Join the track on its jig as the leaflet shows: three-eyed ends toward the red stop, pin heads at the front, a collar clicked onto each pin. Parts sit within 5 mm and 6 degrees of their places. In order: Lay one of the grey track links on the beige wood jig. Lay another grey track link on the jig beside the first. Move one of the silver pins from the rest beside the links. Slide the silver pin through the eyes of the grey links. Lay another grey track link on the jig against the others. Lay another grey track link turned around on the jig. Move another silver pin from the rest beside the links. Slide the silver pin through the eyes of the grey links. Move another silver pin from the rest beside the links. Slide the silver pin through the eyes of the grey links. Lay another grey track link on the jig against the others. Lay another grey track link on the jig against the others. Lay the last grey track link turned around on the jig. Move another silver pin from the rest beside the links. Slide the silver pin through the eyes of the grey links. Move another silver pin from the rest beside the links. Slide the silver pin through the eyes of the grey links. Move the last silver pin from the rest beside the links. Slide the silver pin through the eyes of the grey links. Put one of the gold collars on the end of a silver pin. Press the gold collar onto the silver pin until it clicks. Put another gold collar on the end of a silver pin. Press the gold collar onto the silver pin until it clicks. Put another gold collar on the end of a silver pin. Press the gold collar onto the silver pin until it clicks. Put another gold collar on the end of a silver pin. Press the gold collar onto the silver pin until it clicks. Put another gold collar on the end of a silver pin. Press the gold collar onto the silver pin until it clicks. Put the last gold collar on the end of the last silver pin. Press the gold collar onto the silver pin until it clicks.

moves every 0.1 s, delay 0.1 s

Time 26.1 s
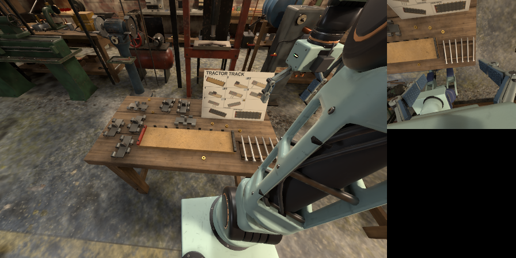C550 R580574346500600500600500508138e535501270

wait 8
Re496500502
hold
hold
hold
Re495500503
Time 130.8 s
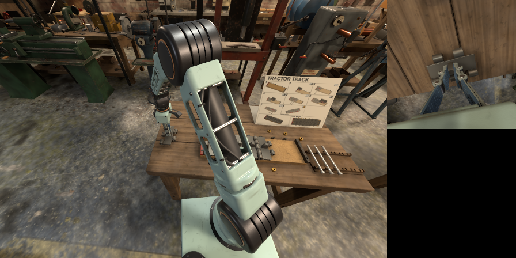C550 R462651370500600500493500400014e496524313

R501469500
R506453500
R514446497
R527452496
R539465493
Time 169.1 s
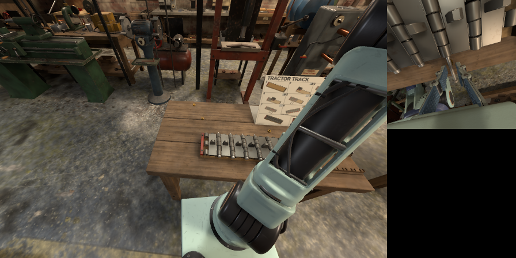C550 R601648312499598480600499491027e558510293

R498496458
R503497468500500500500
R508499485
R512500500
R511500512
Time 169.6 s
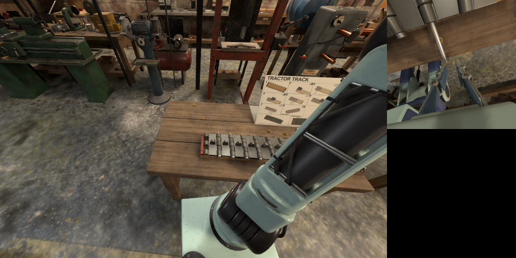C550 R604646299499598481600499491027e558508286

R507500521
R504500528
R503501532
R502500530
R502500527
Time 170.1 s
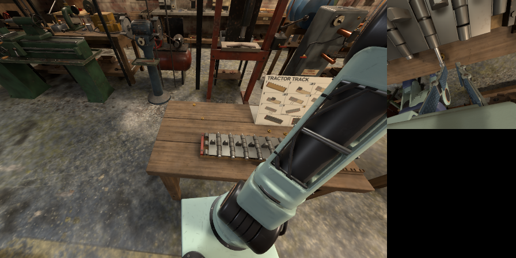C550 R606646313499598480600500491027e560511293

R502500522
R501500517
R501500511
hold
R500500501
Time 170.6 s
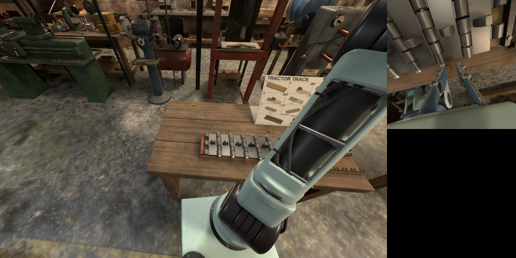C550 R607646321499598480600499491027e561513297

hold
hold
R503487495500500500497
R508476492
R525479496
R542490503
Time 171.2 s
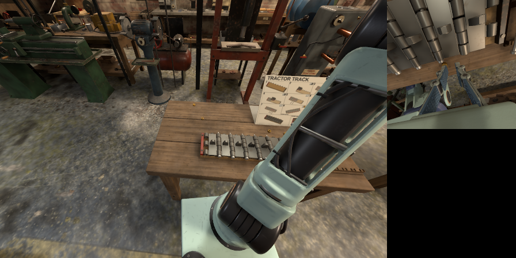C550 R610640319499598481600499491024e561511294

R551498508e530516509
R552500510
R551501510
R550502510
R549504510
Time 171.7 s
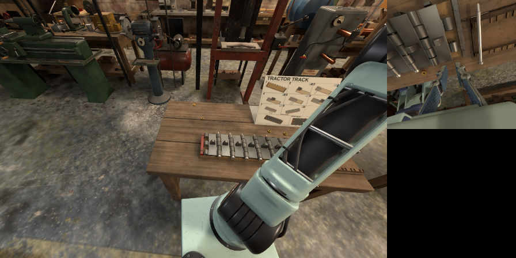C550 R637638323498598480600500491024e578524300

R546505509
R535507507
R522509504501499499500
R510506502
R503502501
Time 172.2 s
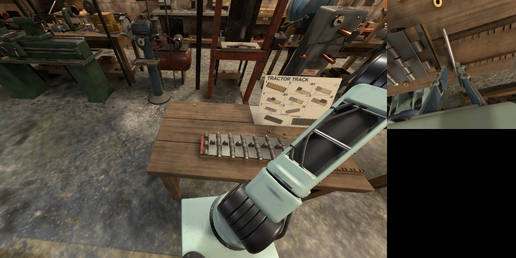C550 R656642327498598480600500491024e588535303

hold
R500500500500500500500
hold
hold
R500508500
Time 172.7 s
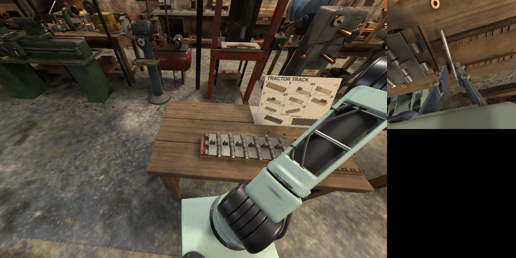C550 R656642327498598480600500492024e588535303

R501515499
R501517499
R501514500
R500512500
R500511500
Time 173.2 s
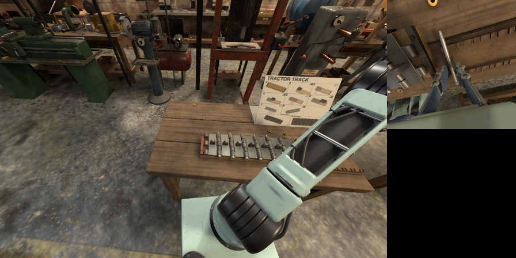C550 R657649327498598480600500492024e591538304

R500507500
hold
hold
R500499500500500500476
hold
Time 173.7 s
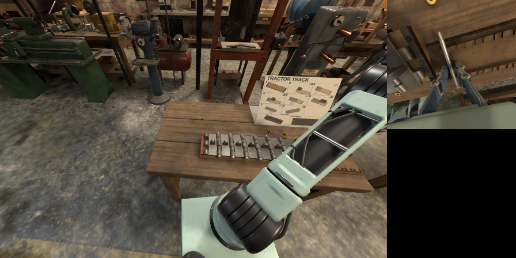C550 R657652327498598480600500492023e591539305

R500500500
hold
hold
hold
hold
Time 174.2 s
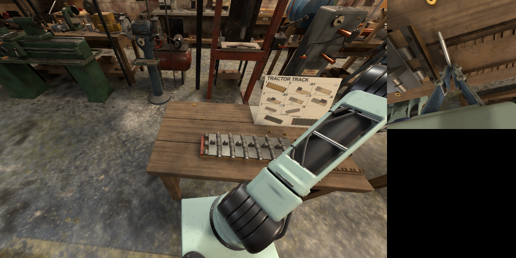C550 R657652327498598480600500492009e591539305

hold
R499485499
R496471497
R485467489
R472472479
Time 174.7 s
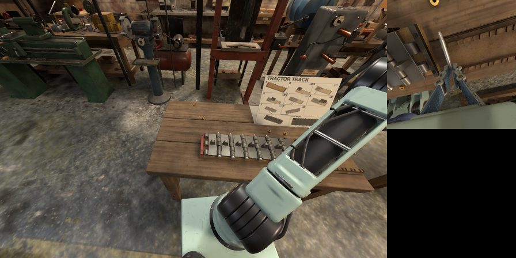C550 R654642325499598481600500492009e586532302

R463484472
R458495469
R457501469
R457502468499500501500
R458502469
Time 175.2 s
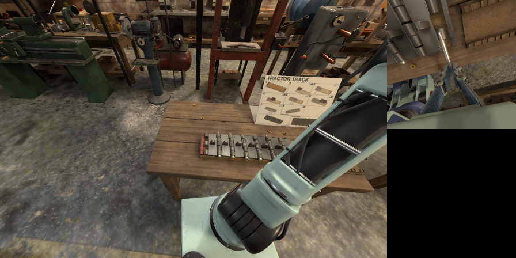C550 R632639308499598481600499492009e571515291

R461503471
R470505478
R480507486
R491506493
R498502498
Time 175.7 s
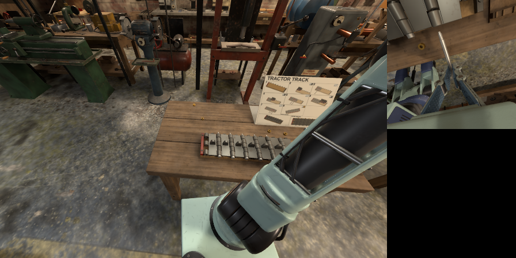C550 R618642298499598480600500492009e563510286

hold
hold
R500510501
R500519503
R500518507
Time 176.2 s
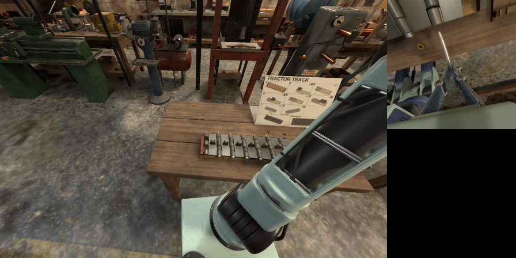C550 R618646298498598480600500492009e566512288

R500509510
R500503512
R501501514501500499500
R502500518
R502499521
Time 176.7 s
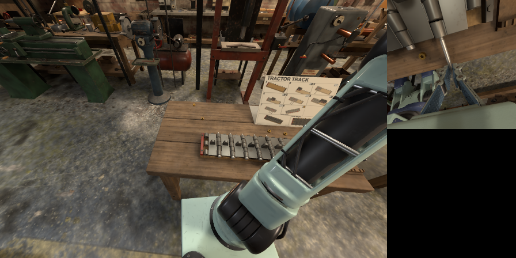C550 R618649305499598480600500492009e568514292

R503499525
R503499527
R503499525
R502499521
R501498511
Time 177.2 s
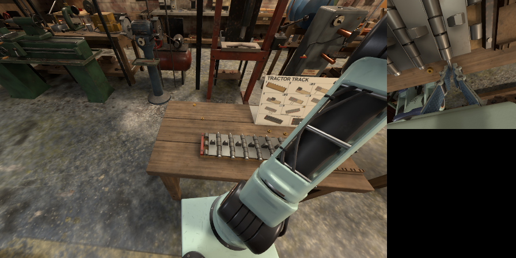C550 R619649318499598480600500492009e569517298

R500498503
hold
hold
R500499500500500500518
hold
hold
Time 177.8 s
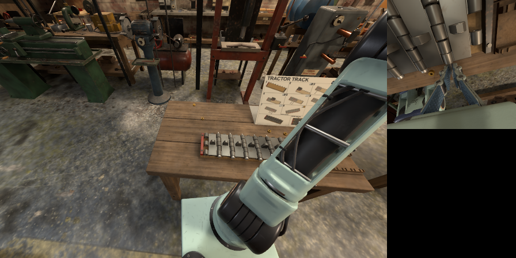C550 R619649319499598480600499492017e569517299

R500500500
R499500492
R498499478
R497497464
R497496455
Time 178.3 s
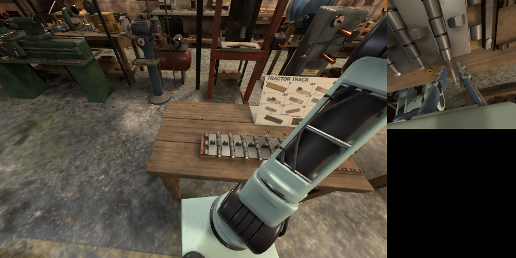C550 R619648313499598480600499492027e568515294

R499496458
R504497469
R509499485
R511500500
R510500512
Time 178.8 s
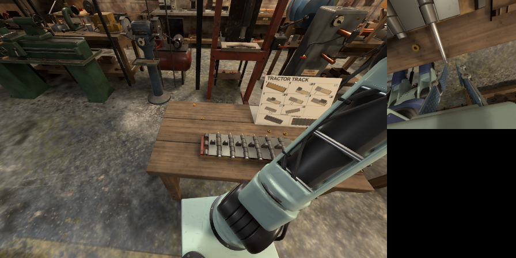C550 R621647297499598481600500492027e568513288

R506500521
R503500528
R503501532
R503501531
R502500526
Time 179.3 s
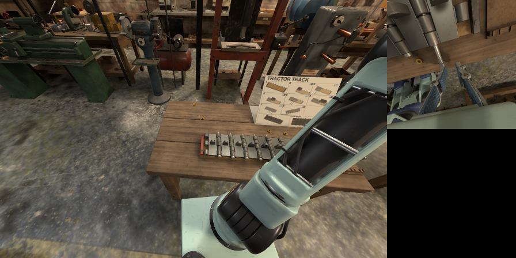C550 R623647310499598480600500492027e570517295

R501500521
R501500517
R501500511
hold
hold
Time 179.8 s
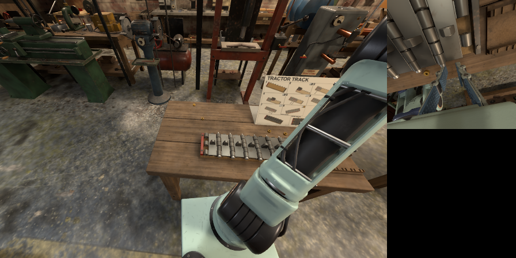C550 R624647319499598480600500492027e571519299

R500490497
R500481493
R499480491
R499484493
R500491496
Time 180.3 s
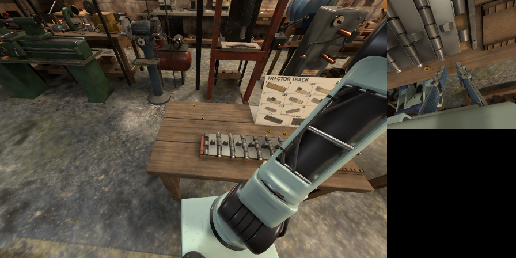C550 R624640317499598481600499492027e567514294

hold
hold
hold
hold
B499496500
B498492500
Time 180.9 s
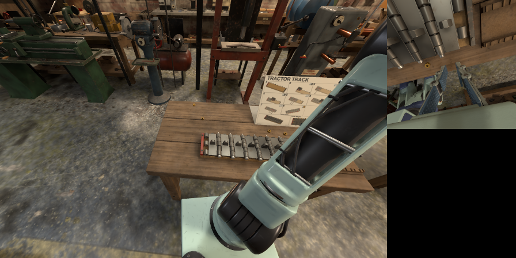C550 R624638316499598480600500492027e567514294

B498487500
B497483500
B496479499
B495475499
B494472500
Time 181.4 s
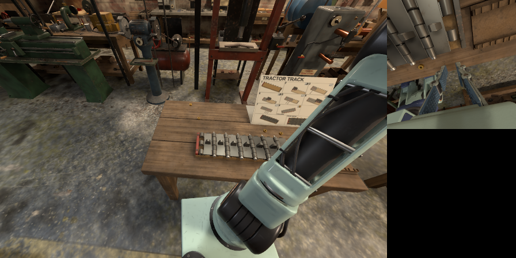C550 R624638316499598480600499492027e569514294

B494469500
B494468499
B493465499
B493464499
B493463499
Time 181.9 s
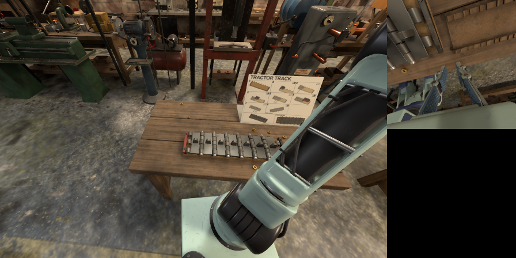C550 R624638316499598480600499492027e569514294

B493464500
B492463500
B493464499
B493465499
B494467500
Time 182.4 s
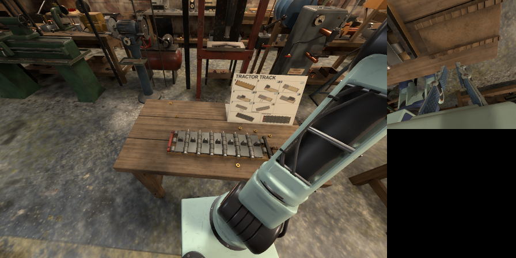C550 R624638316499598480600500492027e569514294

B494470500
B495473499
B495476499
B496479500
B497483500
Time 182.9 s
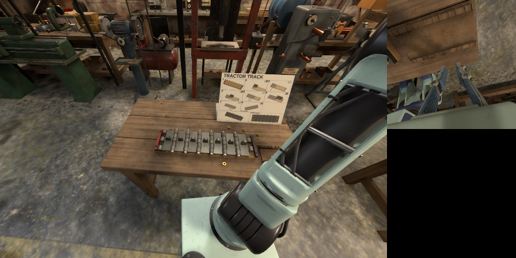C550 R624638316499598480600500492027e568514294

B497487500
B498492500
hold
hold
hold
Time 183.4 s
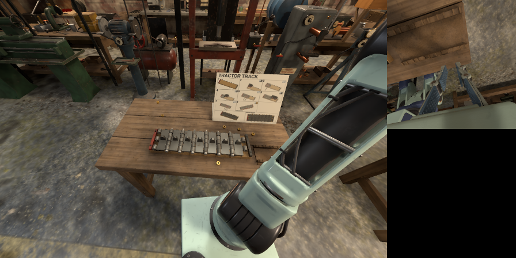C550 R624638316499598480600500492027e567514294

hold
R493490504501500500507
R484482509502501500500
R471486515505501499500
R461495521506502499500
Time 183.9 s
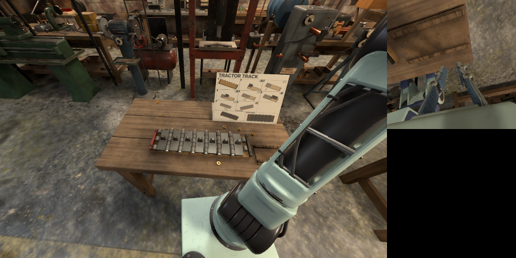C550 R619633319499599483600499491034e561510291

R455499525507502500500
R453499526507502500500
R453499525507502500500
R453499525508502500500
R453499525508502500500
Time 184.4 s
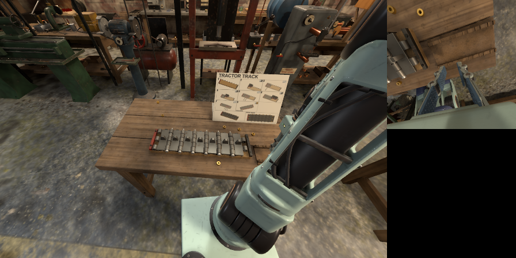C550 R594633332500600496599499487034e548505285

R453499525507502499500
R453499526507502499500
R454499525508502500500
R454499525508501500500
R454499525508501500500
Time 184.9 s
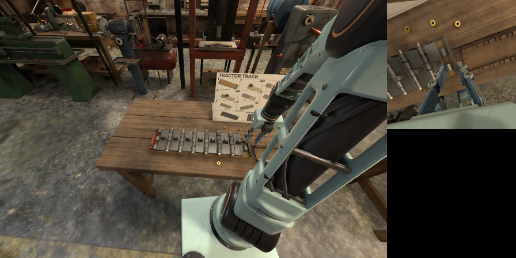C550 R568632346503599511599499483034e539502281

R454499525507502499500
R453499526507502499500
R453499526508502499500
R454499525508502500500
R454499525507502500500
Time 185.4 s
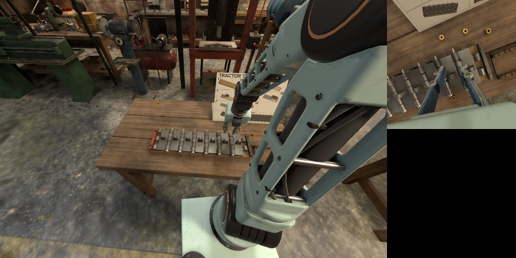C550 R542632361506597524598499480034e533502282

R454499525507502499500
R453499526508502499500
R454499525508502499500
R454499525508501499500
R454499526508502498500
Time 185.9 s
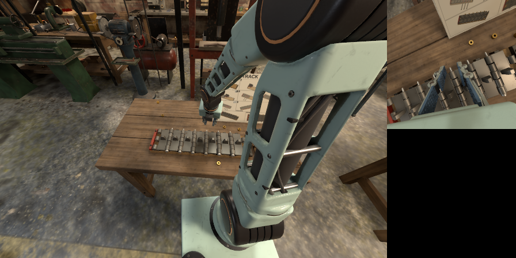C550 R516631375510592537597499476034e523505289

R454498525508502498500
R453498525508502499500
R454499525508502499500
R454499526508502498500e471514516
R454499526507502498500e471516515
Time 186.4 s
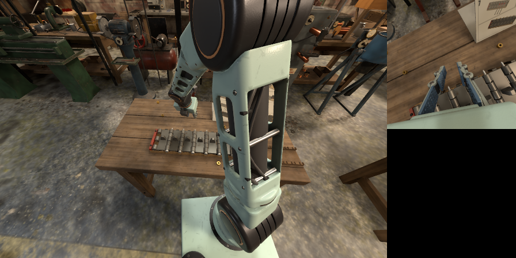C550 R490631389514586549596500473034e507511298

R453498526507502498500e468518513
R453498525508501498500
R454499525508501498500
R455499526508501498500
R454500526508501498500
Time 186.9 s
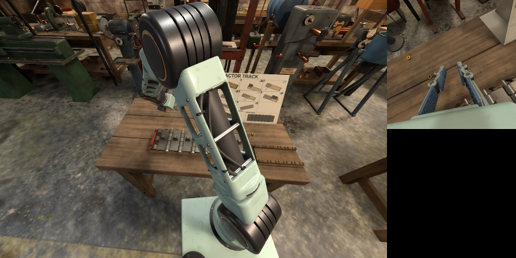C550 R464630403520578559595499469034e489523305

R456505523507501498500
R461512521507501499500
R474517515505501499500
R488518507
R497511503
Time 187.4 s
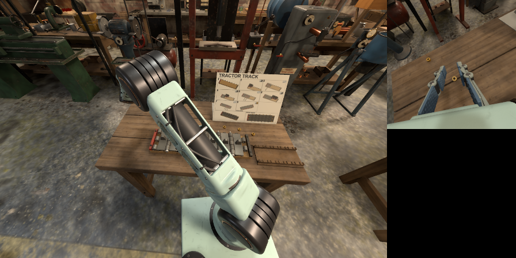C550 R445635413524571566594499466034e475539310

R500504501
hold
R500500499501500500500
hold
hold
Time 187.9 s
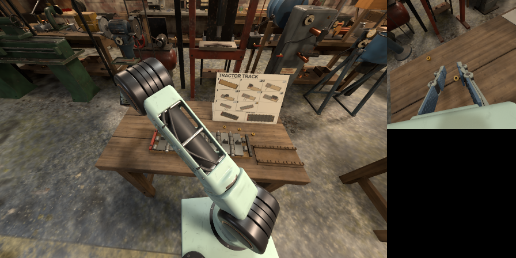C550 R444637414524570567594500467034e474539310

R501500501
hold
hold
R501500500
hold
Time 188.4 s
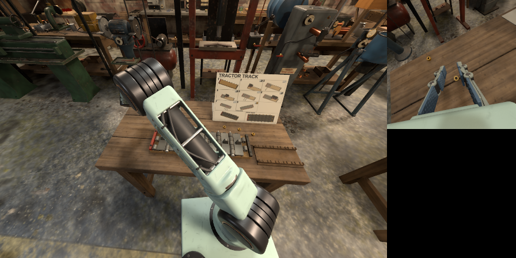C550 R444637414524570567594500467034e474539310

hold
hold
R500507500504500499500
R500515499508500497500
R498521497511500496500
R499524497513500495500
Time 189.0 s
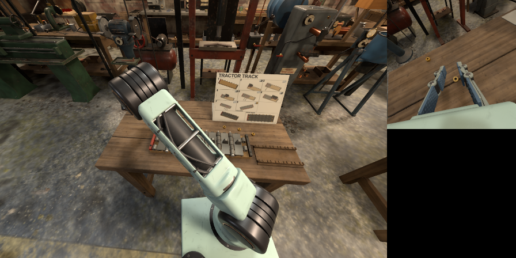C550 R444641414526564572594500466034e467545307

R499523497513499495500e472529485
R499520498511499496500e477528488
R500515499508500498500
R499513499505500498500
R500511499503500499500
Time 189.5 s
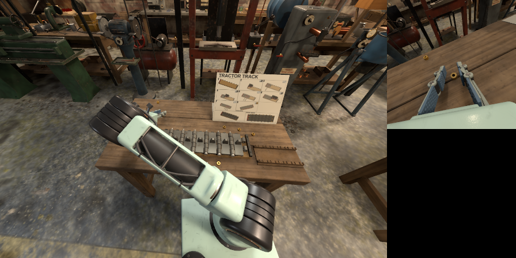C550 R444652412529547583594500467034e456559301

R501511499
R500506500
hold
hold
R500500500500500500466
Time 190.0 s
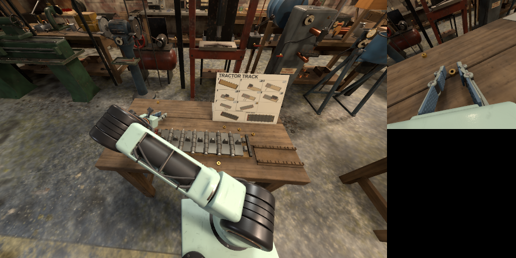C550 R444656412530545584594500467034e454561301

hold
hold
hold
hold
hold
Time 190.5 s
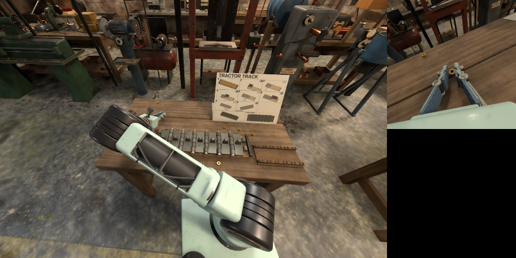C550 R444656412529545584594500467017e454561301

hold
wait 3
R499500499
hold
hold
hold
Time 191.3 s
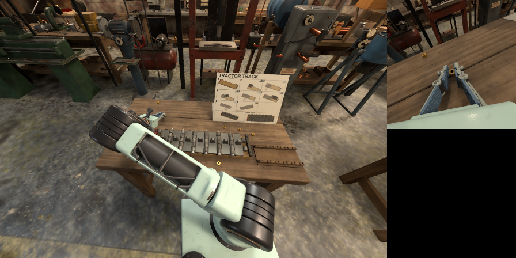C550 R444656412530545584594500467016e454561300

R502489498497499501500
R504480496493499502500
R508482493488499503500
R509491491485498505500
R509494489484497505500
